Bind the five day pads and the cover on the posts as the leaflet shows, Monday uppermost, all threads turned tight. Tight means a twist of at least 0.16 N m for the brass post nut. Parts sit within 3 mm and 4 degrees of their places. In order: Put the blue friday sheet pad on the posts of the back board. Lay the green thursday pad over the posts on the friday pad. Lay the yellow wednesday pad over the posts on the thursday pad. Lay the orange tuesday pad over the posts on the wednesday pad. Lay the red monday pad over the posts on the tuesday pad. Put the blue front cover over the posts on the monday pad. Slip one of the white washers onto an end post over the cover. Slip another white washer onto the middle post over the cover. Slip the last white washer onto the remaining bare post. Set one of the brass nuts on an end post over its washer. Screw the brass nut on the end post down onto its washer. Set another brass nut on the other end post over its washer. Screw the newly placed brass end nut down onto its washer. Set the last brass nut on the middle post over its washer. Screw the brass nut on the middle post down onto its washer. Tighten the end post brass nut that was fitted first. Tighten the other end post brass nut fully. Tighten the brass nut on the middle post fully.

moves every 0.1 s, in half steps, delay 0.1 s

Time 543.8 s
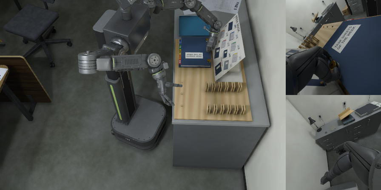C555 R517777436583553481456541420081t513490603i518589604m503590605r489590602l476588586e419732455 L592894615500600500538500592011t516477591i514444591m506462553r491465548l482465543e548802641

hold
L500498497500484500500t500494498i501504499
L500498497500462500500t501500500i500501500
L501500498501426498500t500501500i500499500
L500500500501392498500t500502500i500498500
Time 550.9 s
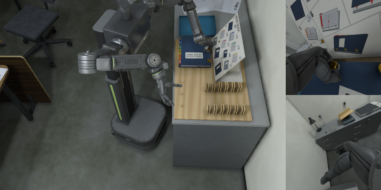C555 R517777436583553481456541420081t513490603i518589604m503590605r489590602l476588586e419732455 L592895615500600499423499436015t516480590i514442591m506462553r492466548l481466543e545799648

L495498496502384501500e539508414
L498496496502426501500
hold
Lm500500501r500500501l501500501
Lt499500501m500501505r500500503l501501503
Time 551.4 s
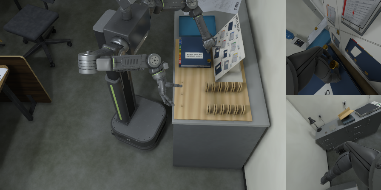C555 R517777436583553481456541421081t513490603i518589604m503590605r489590602l476588586e419732455 L591895615500600500484500401015t516480590i514442591m506462553r492466548l481466543e551801635

Lm500500505
L500500500m500500505r500500505l500501505
Lt499500500m500500505
Lt499495500i500505501r500500504l500500504
L499498502500504500500e505494494
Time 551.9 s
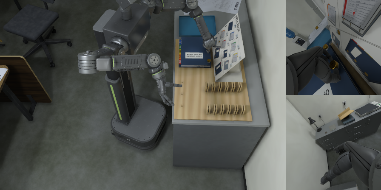C555 R517777436583553481456541420081t513490603i518589604m503590605r489590602l476588586e419732455 L591895615499600500485500401015t515480591i514442591m506463560r492466553l482467548e551801634

L499498502500508500500i500501500e505492496
L497498500500512500500t500499499i500502498e504492498
L499500502500536500500t500495497i501506496m500500498r500500498l501500498
L500500503500576500500t501491496i502511495m500500497
L499500502500612500500r500500498
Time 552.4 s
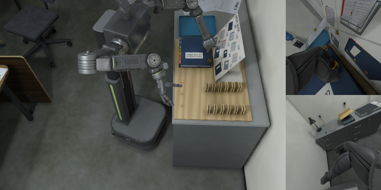C555 R517777436583553481456541420081t513490603i518589604m503590605r489590602l476588586e418732455 L592895615499600500477500403011t514477591i514444591m506463561r492466555l482467550e552799635

L499498502498634499500t501490496m500500497r500500498l501500498
L499498502498642499500r500500498e457484585
L499500502500646500500m500500497r500500498l500500498
L500498500500646500500r500500498l500500498
L500498500500646500500
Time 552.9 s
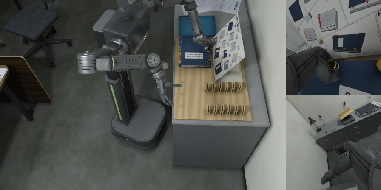C555 R517777436583553481456541420081t513490603i518589604m503590605r489590602l476588586e419732455 L592895615499600500410500457011t514478590i515445591m506463557r492466551l483467547e545795649

L500498500498646499500m500500498r500500498l500500498
L500498500498646499500
L500498500500646497500
L500498500501644498500m500499498r499499498l500499499
L500500500500644500500
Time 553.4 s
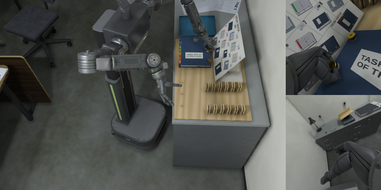C555 R517777436583553481456541420081t513490603i518589604m503590605r489590602l476588586e419732455 L592895615500600500417500556011t515478591i515445591m506463554r492466549l482467544e539792658

L500500500500644500500
L498500499500646500500
L498500499500646500500
L498498499500620500500
L498498499499574502500
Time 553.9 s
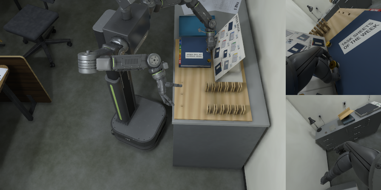C555 R517777436583553481456541420081t513490603i518589604m503590605r489590602l476588586e419732455 L592895615501600500507500600011t516478590i515445591m506462553r491465548l482466544e545799648

hold
L498498499500510500500
hold
hold
L500498500500484500500t499492497i501507497r500499499
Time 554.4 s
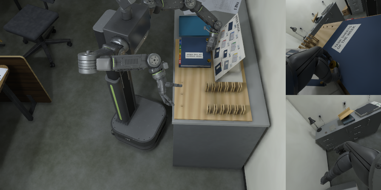C555 R517777436583553481456541420081t513490603i518589604m503590605r489590602l476588586e418732455 L592895615500600500539500592011t516477591i515445591m506462553r491465548l482466544e548803640

L500498500500462500500t500497499i501503499r500499500
L500498500500426500500t500501500i500499500r500501500
L499498502500394500500t500502500r500501500
L499498502500372500500t500502500i499498500
L496498502500362500500t500502500
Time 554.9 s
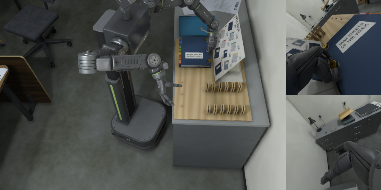C555 R517777436583553481456541420081t513490603i518589604m503590605r489590602l476588586e419732455 L592895615500600501505499600013t515479591i515444591m506462553r491466548l482466543e545799648

L496496502498360499500i500499500
L496496502498358499500
L496496502498358499500e492486514
L496498502500358500500
L493500502502358501500
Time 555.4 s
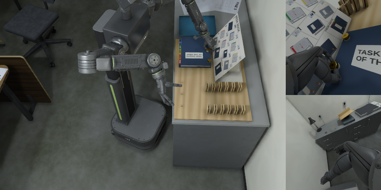C555 R517777436583553481456541420081t513490603i518589604m503590605r489590602l476588586e419732455 L593895615500600500419500559016t515481591i514443591m506462553r491466548l482466543e539792658

L492500504502360501500
L493500502502360501500t501499499e534526450
L494500501503360500500
L494500498503360500500e544530423
L494500498503358500500
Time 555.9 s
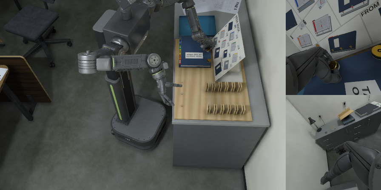C555 R517777436583553481456541420081t513490603i518589604m503590605r489590602l476588586e419732455 L592895615500600499407499462016t516481590i514443591m506462553r491466548l482466543e543796652

L494500498502358501500e541526411
L494500498502366501500e542512406
L496498495502404501500
hold
L500498497500480500500
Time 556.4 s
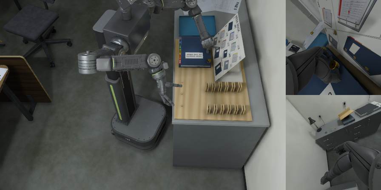C555 R517777436583553481456541420081t513490603i518589604m503590605r489590602l476588586e419732455 L591895615500600500476500403015t516480590i514443591m506462553r491466548l482466543e551800636

Lt499500501i500499500m500501504r500500502l500500501
hold
Lt499500500m500501504r500501502
Lm500500504r500502503l501502503
Lt499497500i500503500m500500506r500500506l501501506
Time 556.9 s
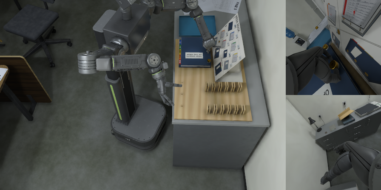C555 R517777436583553481456541420081t513490603i518589604m503590605r489590602l476588586e418732455 L591895615500600500485500401015t515480591i514442592m506463556r492466549l482466544e552800634

L499498502500502500500t499495500i500505500
L499496502500506500500t500495500
L499496502500510500500t500499500i500501500
L497496500500520500500t500497498i501504498m500500499l500500499
L499498502500556500500t500493497i501508496m500500497r500500497l500500498e496482522
